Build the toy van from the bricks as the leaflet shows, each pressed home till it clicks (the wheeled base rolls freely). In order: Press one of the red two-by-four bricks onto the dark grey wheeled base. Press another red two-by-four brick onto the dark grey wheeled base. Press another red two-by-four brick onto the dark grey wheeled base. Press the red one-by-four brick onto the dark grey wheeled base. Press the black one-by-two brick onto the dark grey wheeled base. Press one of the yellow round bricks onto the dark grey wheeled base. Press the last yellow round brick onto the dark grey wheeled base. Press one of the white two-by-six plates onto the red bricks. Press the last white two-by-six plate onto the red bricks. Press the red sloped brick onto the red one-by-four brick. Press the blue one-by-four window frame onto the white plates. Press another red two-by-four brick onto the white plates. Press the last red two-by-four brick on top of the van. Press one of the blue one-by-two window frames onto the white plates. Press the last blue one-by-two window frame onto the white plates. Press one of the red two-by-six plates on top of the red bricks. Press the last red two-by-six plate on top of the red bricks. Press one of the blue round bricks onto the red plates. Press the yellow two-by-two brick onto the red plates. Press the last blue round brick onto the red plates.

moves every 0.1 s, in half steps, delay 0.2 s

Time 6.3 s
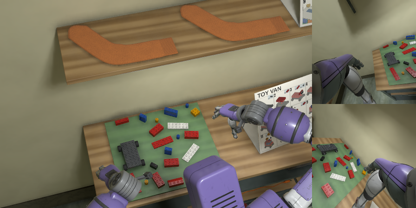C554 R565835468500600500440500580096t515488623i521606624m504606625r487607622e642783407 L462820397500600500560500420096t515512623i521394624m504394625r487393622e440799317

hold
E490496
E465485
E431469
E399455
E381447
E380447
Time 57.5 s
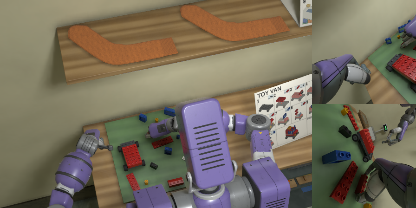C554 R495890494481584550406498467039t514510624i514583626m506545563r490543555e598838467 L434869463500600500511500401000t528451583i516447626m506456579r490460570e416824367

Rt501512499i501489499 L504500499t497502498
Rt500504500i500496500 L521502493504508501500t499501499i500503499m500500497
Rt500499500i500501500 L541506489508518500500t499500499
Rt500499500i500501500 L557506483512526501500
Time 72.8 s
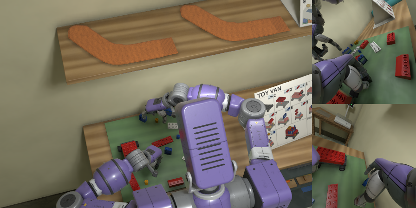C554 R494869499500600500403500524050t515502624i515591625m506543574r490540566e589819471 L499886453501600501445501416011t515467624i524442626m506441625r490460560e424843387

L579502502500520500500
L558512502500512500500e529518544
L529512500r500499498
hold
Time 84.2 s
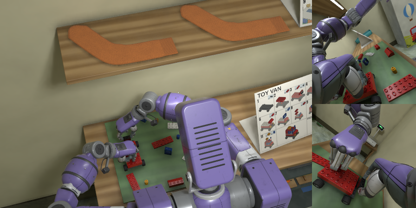C554 R464876479498600500405498469015t515526624i516568625m507545563r490543556e556825465 L472878454521597510413524457000t521456580i518453624m506456574r490460566e417830372

R501518496
R501514496
R501510498
R500508500
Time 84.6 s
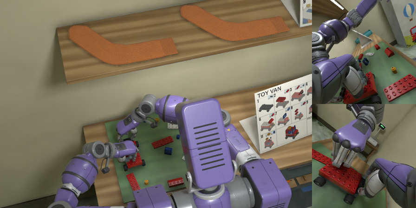C554 R465880479499600500405499469015t515526624i516568625m507545563r490543556e556827464 L472878454521597510413524457000t521456580i518453624m506456574r490460566e417830372

hold
hold
hold
Rt503521493i503480493 L500502500
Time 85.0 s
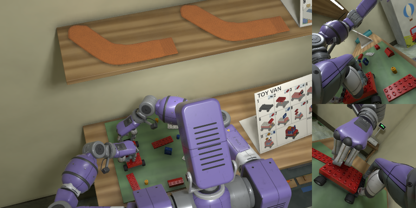C554 R465881479499600500405499469015t515526624i516568625m507545563r490543556e556827464 L472878454521597510413524457000t521456580i518453624m506456574r490460566e417830372

R500502500t503525492i503476492 L500506500
R500504500t503526491i503475491
R500506500
R500508500
R500512500
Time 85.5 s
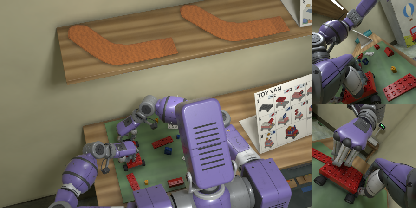C554 R465881479499600500405499469014t516527624i515567625m507545563r490543556e556827464 L472878454521597510413524457000t521456580i518453624m506456574r490460566e417831372

R500514500
R500512500
R500512500
L500502500
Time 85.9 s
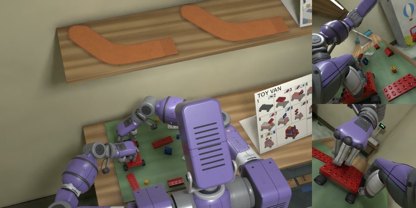C554 R465882479498600500405499469014t516527624i515567625m507545563r490543556e556828464 L472878454521597510413524457000t521456580i518453624m506456574r490460566e417831372

R500506500 Li499498501
R500502500e499492502 L500500500
L500496500
R500500500 L500492500
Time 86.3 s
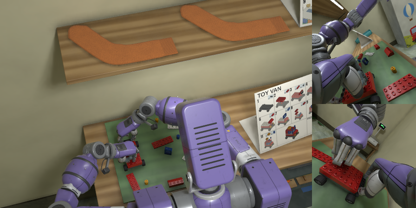C554 R465882479499600500405499469014t516527624i515567625m507545563r490543556e556827464 L472878454521597510413524457000t521456580i517452624m506456574r490460566e417831372

hold
Li500501500
Rt501526491
hold
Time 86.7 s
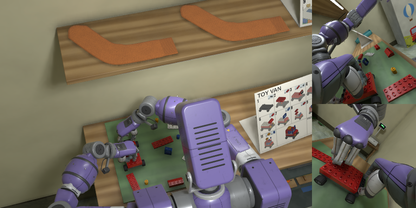C554 R465881479499600500405499469014t516527624i515567625m507545563r490543556e556827464 L472877454521597510413524457000t521456580i517451625m506456574r490460566e417830371

hold
hold
hold
Rt501517495i503483495
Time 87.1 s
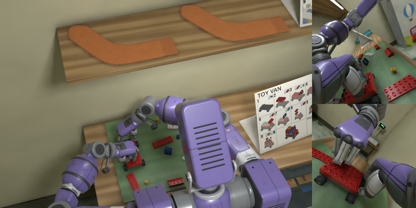C554 R465881479499600500405499469014t515527624i515567625m507545563r490543556e556827464 L472877454521597510413524457000t521456580i517453624m506456574r490460566e417830371

Rt500504499i500496499
Rt500499500i500501500
Rt500499500i500501500
Rt500498500i500502500
Rt500498500i500502500
Rt500493500i500507500m500499503r500499502
Ri500505500m500498506r500498506
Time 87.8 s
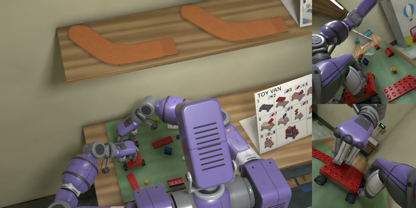C554 R465881479499600500405499469019t515524624i514570625m507545563r490543556e556827464 L472878454522597510413524457000t521456580i517453624m506456574r490460566e417830371

Rt500496500m500498507r500497507
Rm500500506r500498506
R500494500m500500505r500499504
R500478500r500500503
